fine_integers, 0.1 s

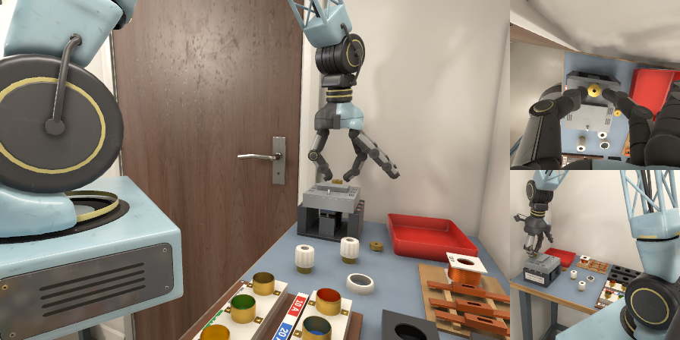R 642 82 139, 13 6 -99, 61 -79 3, 25, tips 0 -25 176, 30 125 157, 0 23 178, -30 125 157. Camera 88 -397 264, 53 83 -17, 84 -54 0
64230,8217,13905,-29484,-10099,-2173,2453,0,-2501,17590,3034,12483,15683,0,2282,17785,-3034,12469,15691

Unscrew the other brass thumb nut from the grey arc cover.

64196,8305,13988,-30973,-5699,-1803,2525,0,-2529,17596,3034,12499,15718,0,2366,17793,-3034,12512,15717
